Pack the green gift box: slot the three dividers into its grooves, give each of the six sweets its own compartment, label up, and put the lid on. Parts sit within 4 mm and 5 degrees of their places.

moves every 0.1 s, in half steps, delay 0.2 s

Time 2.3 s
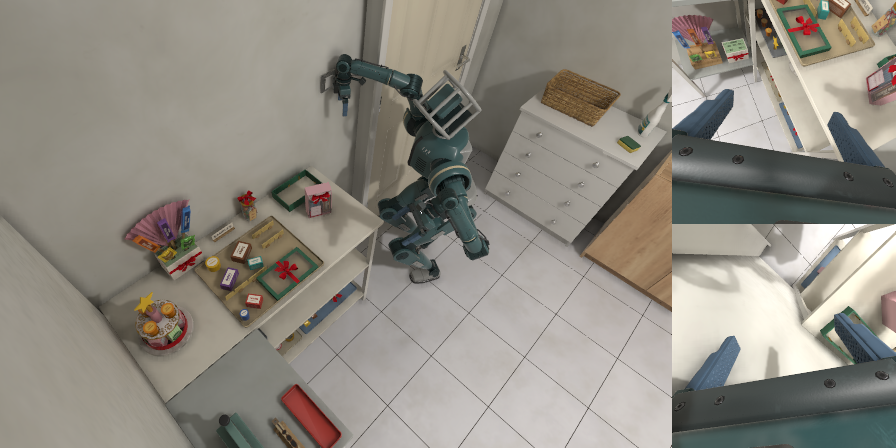C553 R510795642500600499518499402110e582756631 L563807475428567484477500597110e644832476

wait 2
B500503500
B501506500
B501508500
B501511500
B501513500
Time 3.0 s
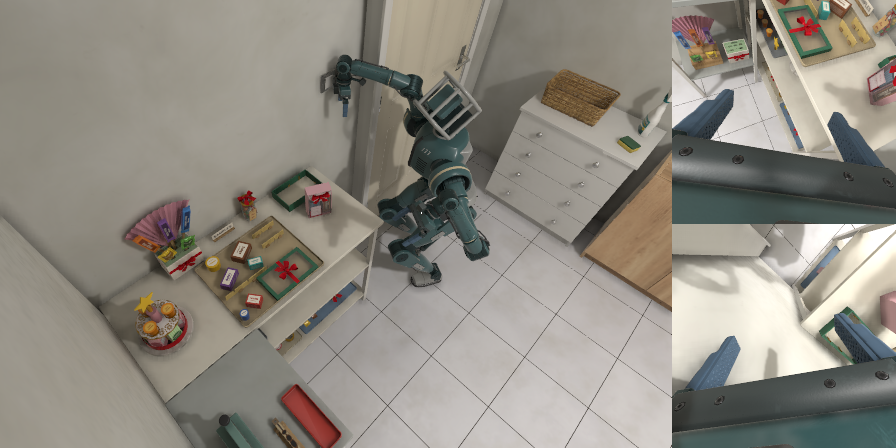C553 R510795639501600499518499402110e583756629 L563807473428567483477500597110e644832474

B501516500
B502519500
B502521500
B502523500
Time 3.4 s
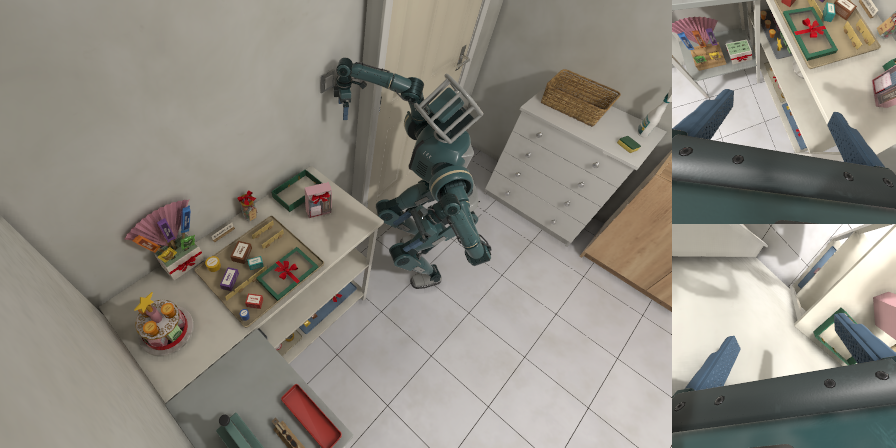C553 R510795632501600499518499402110e583756623 L564807466428567483477500597110e644832467

B502525500
B503528500
B503530500
B503531500
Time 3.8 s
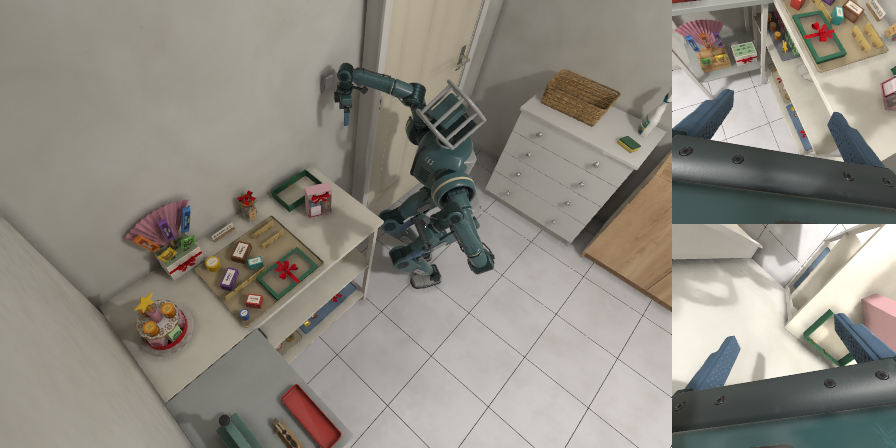C553 R511795622501600499518499402110e584756612 L564807456428567483477500597110e645832456

B503533500
B503535501
B504536501
B504537500
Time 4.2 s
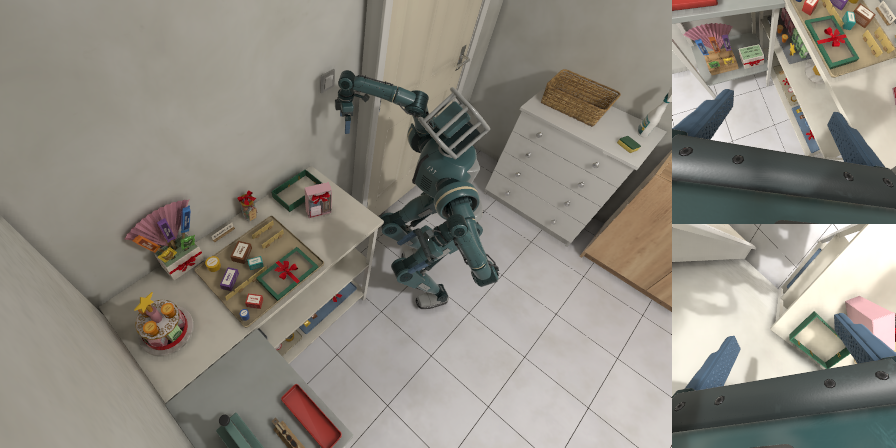C553 R513795606501600499518499402110e585756598 L566807440428567483477500597110e647832442

B504538500
B503539500
B504540500
B504541500
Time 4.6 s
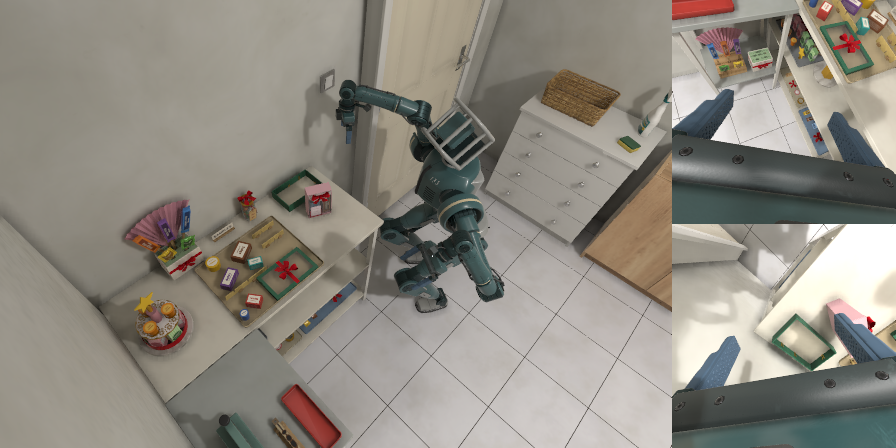C553 R514795590501600499518499402110e587756582 L567807424428567483477500597110e648832426

B504541500
B504541500
B504541500
B504540500
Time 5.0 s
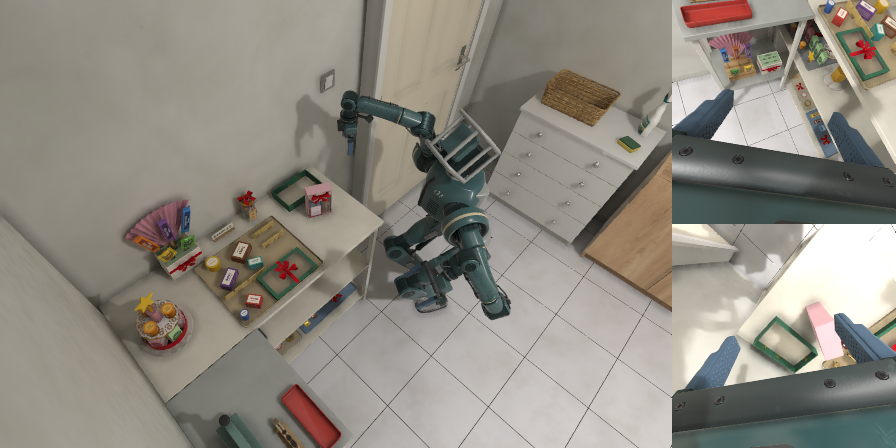C553 R515795572501600499518499402110e588756564 L569807406428567483477500597110e649832409

B504540500
B504540500
B503539501
B503538501
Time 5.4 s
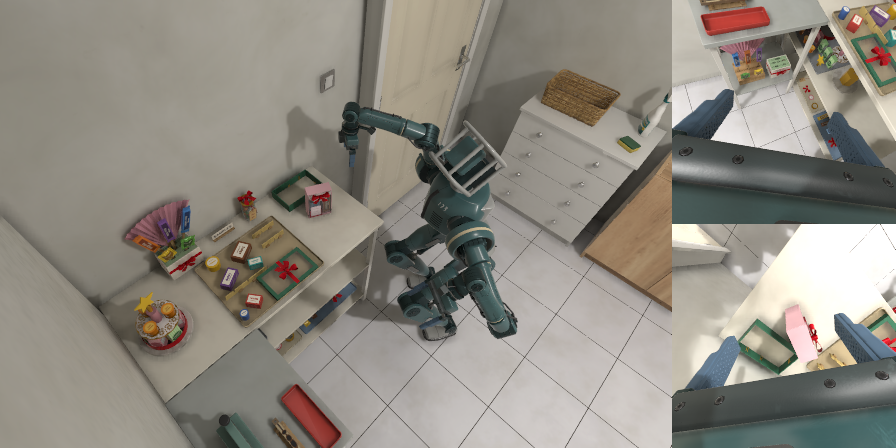C553 R516795557501600499518499402110e589756547 L570807391428567483477500597110e651832391

B503537500
B504536500
B504534500
B503532500
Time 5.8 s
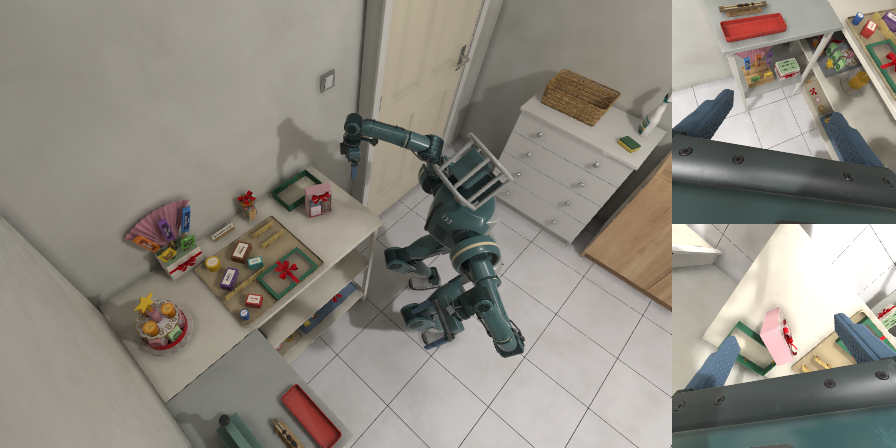C553 R518795539501600499518499402110e591756531 L572807373428567483477500597110e652832376

B503531500
B503529500
B503527500
B502525500
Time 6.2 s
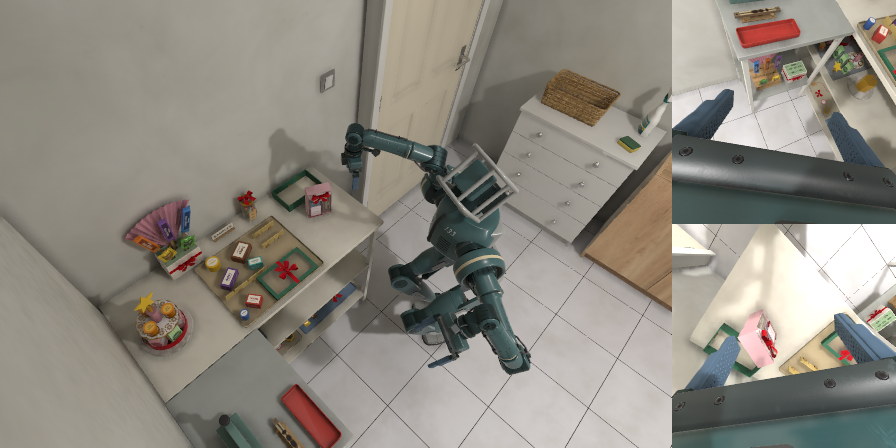C553 R519795527501600499518499402110e592756518 L573807361428567483477500597110e653832362

B502523500
B502521500
B502518500
B501516500
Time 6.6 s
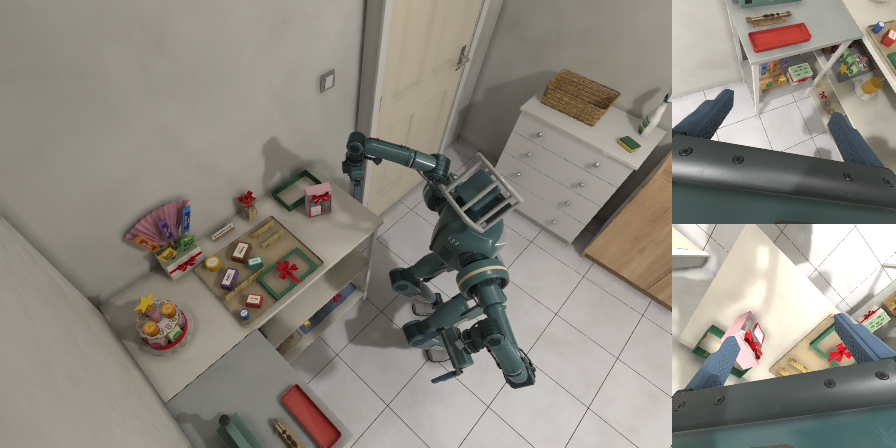C553 R520795517501600499518499402110e593756508 L574807350428567483477500597110e654832352

B501513500
B501510500
B501507500
B500505500
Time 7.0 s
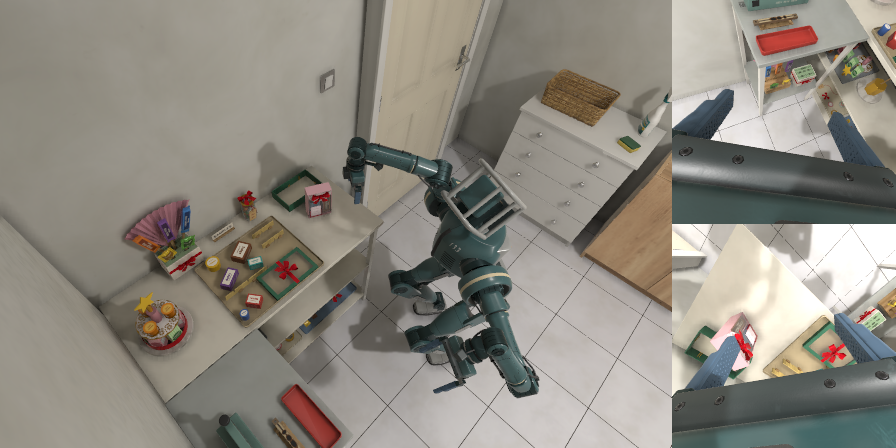C553 R520795512501600499518499402110e593756502 L574807346428567483477500597110e655832346

hold
hold
hold
hold
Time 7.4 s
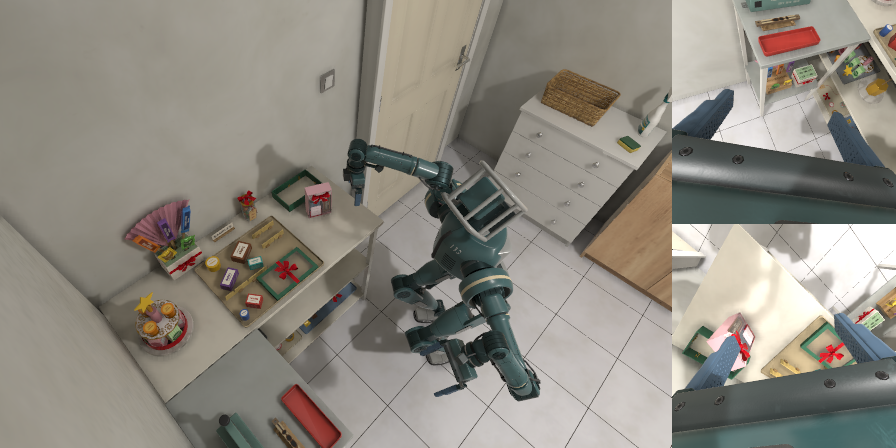C553 R521795510501600499518499402110e594756501 L574807344428567483477500597110e655832345

hold
R500498500 L500498500
R500490500e500490500 L500490500e500490500
R500478500e500476500 L500478500e500478500
R500464500e500464500 L500464500e500464500
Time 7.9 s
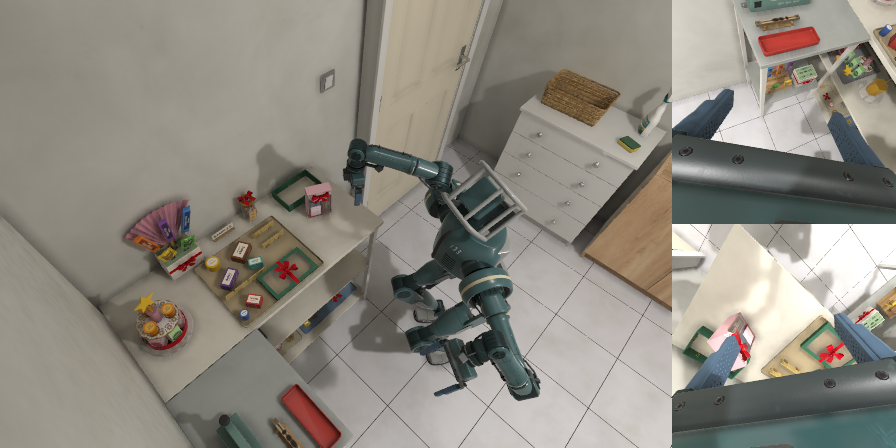C553 R521793511501600499518499402110e593755501 L574805345428567483477500597110e655831345

R500454500e498458501 L500454500e499454498
R500448500e497456503 L500448500e499448498
R498450501e497458503 L500450500e499450498
R500456503e497458503 L500454500e499456498
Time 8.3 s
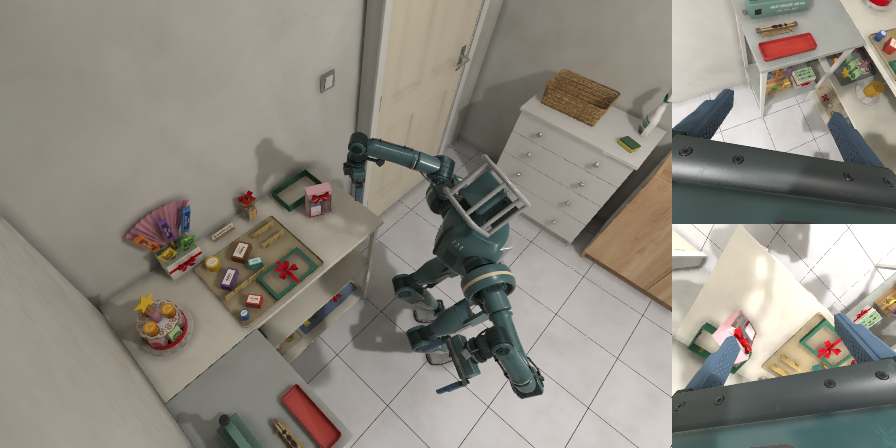C553 R521783510500600499518499402110e593747501 L574795344428567483477500597110e655821345

R500462503e498458501 L500458500e500458500
R498464501e500458500 L500462500e500462500
R500458500e498458501 L500458500e500458500
R500460500e500460500 L500460500e500460500
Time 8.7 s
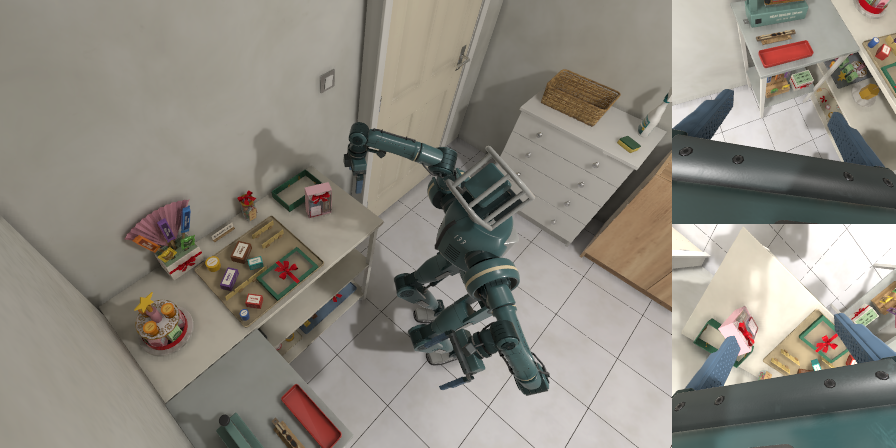C553 R521775511500600499518499402110e593738501 L574787344428568483477500597110e655812345

R500462500e500460500 L500460500e500460500
R500460500e500460500 L500460500e500460500
R500462500e500460500 L500462500e500462500
R500462500e500460500 L500462500e500462500
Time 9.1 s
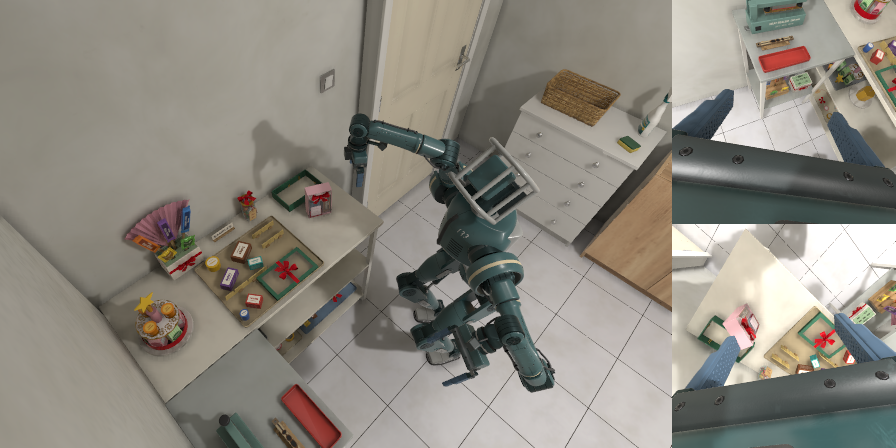C553 R521765510500600499518499402110e593730501 L574777344428568483477500597110e655804345

R500462500e500460500 L500462500e500462500
R500500500e500496497 L500500500e501500502
Re500518500 Le500518500
hold
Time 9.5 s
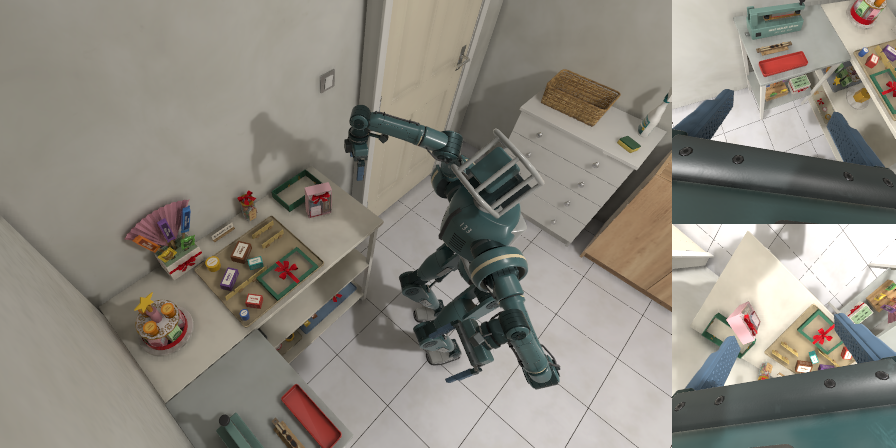C553 R521763511501600499518498402110e593723501 L574775345428568483477500597110e655798345

hold
hold
hold
R497500500
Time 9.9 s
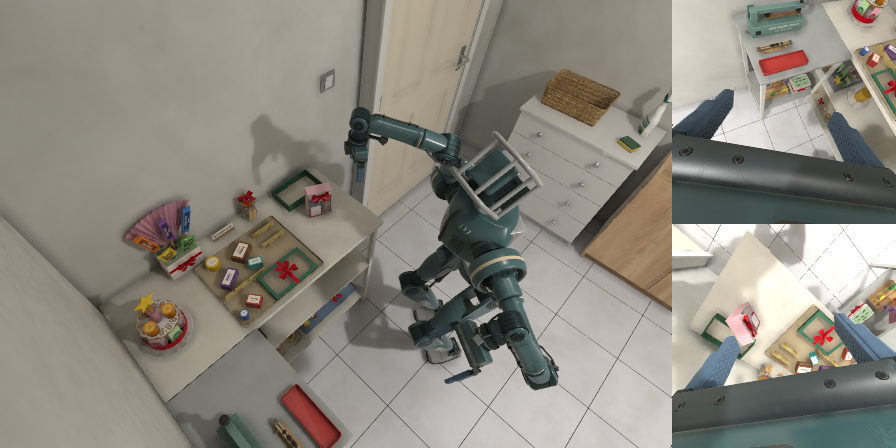C553 R521762511500600499518499402110e593725501 L574775345428567483477500597110e655800345

R486496501499498506500
R468492506496494514500
R446484511495490525500
R426476514494488536500e484502508
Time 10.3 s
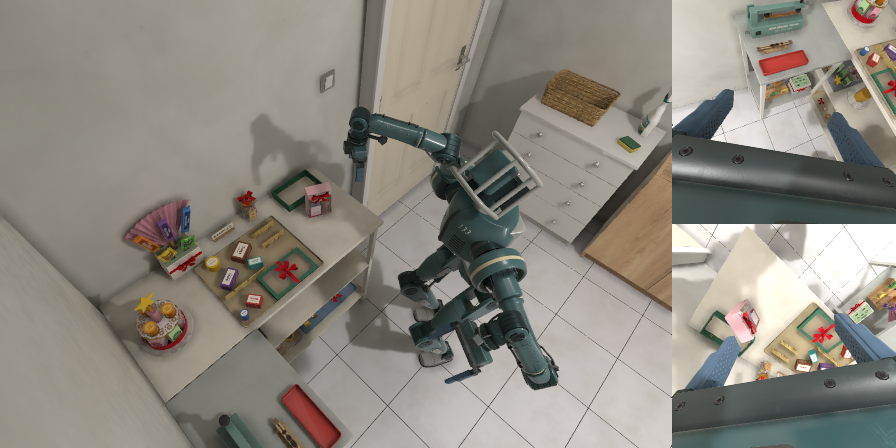C553 R516761511494600497521499402110e592725502 L574775344428567483477500597110e655800345

R408462521496484545500e479504509
R392446527498482554500e476504515
R380428537503482563500e473504520
R373410548509484570500e471506521
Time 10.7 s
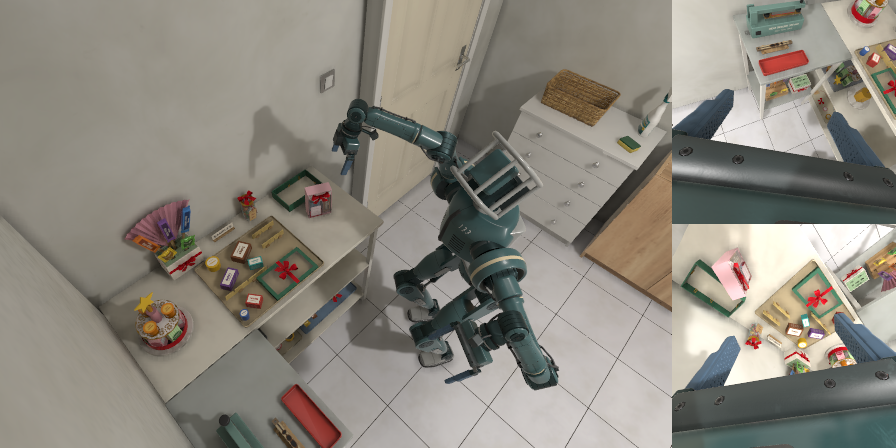C553 R496752516461592492532505405110e588726505 L574775344428567483477500597110e655800345

R374390558514486577500e469508523
R381370567522490580500e468510524
R396352575530494584500e468512524
R413342580538500583500e466514525
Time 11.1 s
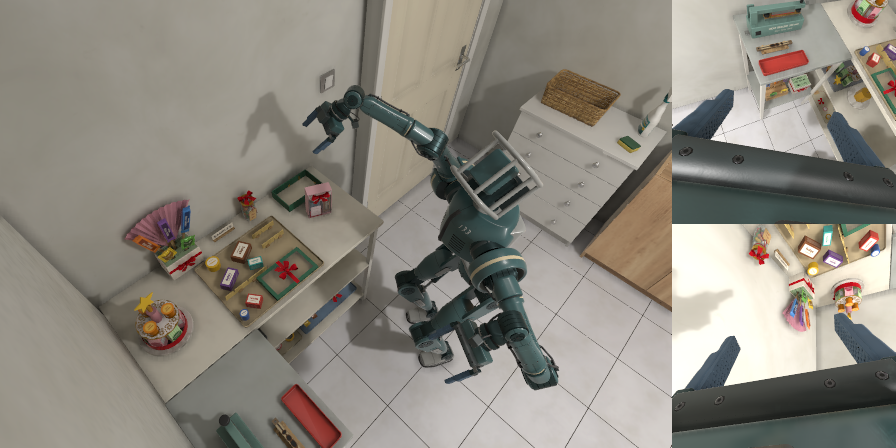C553 R473732527424564495532530410110e581728510 L574775344428567483477500597110e655800345

R434336580543508581500e466516525
R457336577545514577500e468516527
R479342572546518574500e469518525
R497356562545524567500e469518525
